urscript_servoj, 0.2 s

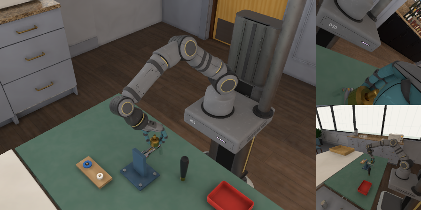R joints 30 42 34 78 1 96 -141, 444 -9 125, 0 1 -100, -80 60 1, 26, tips 12 19 104, 20 58 106, 5 57 106. Torso joints 503. Base. Camera 943 516 899, -54 -55 -64, -72 70 0
servoj([0.5293, 0.7255, 0.5949, 1.3572, 0.0163, 1.6793, -2.4635])
rq_move(171)
set_thumb([0.012, 0.019, 0.104])
set_index([0.020, 0.058, 0.106])
set_middle([0.005, 0.057, 0.106])
set_torso([0.503])
set_base([0.000, 0.000, 0.0000])

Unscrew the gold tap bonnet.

servoj([0.5285, 0.7248, 0.5955, 1.3577, 0.0128, 1.6818, -2.4675])
rq_move(219)
set_thumb([0.014, 0.039, 0.098])
set_index([0.018, 0.046, 0.102])
set_middle([0.005, 0.047, 0.102])
set_base([0.000, 0.000, -0.0002])
